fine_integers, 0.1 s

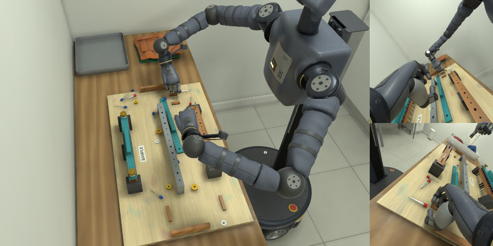R 461 -264 33, -17 -1 -98, -4 100 0, 10, tips 17 29 106, 18 64 108, 6 43 74, -10 40 66, -22 39 60. L 492 99 201, -13 -53 -84, -1 85 -53, 8, tips 18 -30 106, 18 -64 108, 7 -43 74, -10 -41 66, -21 -40 59. Base. Camera 721 911 1143, -16 -65 -75, -97 23 1
46111,-26425,3312,582,-29661,47,961,1741,2931,10641,1786,6434,10758,632,4349,7415,-977,4028,6585,-2156,3911,5978,49189,9932,20066,-372,-28928,8344,839,1757,-3013,10618,1783,-6375,10790,666,-4328,7417,-967,-4057,6625,-2102,-3956,5912,0,0,0

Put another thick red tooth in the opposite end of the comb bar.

46102,-26426,3302,583,-29661,49,946,1735,2949,10606,1769,6405,10748,626,4377,7409,-1014,4028,6582,-2092,3914,5959,49593,9497,16873,-1511,-30843,9469,843,1749,-3020,10617,1853,-6371,10790,666,-4334,7433,-971,-4068,6610,-2116,-3955,5881,-1,0,1
